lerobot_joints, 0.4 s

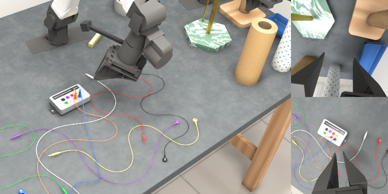R joints 10 22 89 82 106 -38, 354 -320 902, -16 -30 -94, -77 63 -7, 18. L joints 0 2 99 77 89 4, 306 293 935, 4 -2 -100, -6 100 -3, 75. Camera 1188 -828 1793, -55 45 -70, 53 84 12
{"right_j1.pos": 10.3, "right_j2.pos": 22.0, "right_j3.pos": 88.5, "right_j4.pos": 82.0, "right_j5.pos": 105.7, "right_j6.pos": -38.3, "right_grip.pos": 25, "left_j1.pos": 0.1, "left_j2.pos": 2.1, "left_j3.pos": 98.9, "left_j4.pos": 76.9, "left_j5.pos": 88.6, "left_j6.pos": 3.5, "left_grip.pos": 100}

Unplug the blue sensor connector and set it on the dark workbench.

{"right_j1.pos": 13.1, "right_j2.pos": 17.9, "right_j3.pos": 97.5, "right_j4.pos": 78.6, "right_j5.pos": 111.0, "right_j6.pos": -50.3, "right_grip.pos": 25, "left_j1.pos": 0.1, "left_j2.pos": 2.1, "left_j3.pos": 98.9, "left_j4.pos": 76.9, "left_j5.pos": 88.6, "left_j6.pos": 3.5, "left_grip.pos": 100}
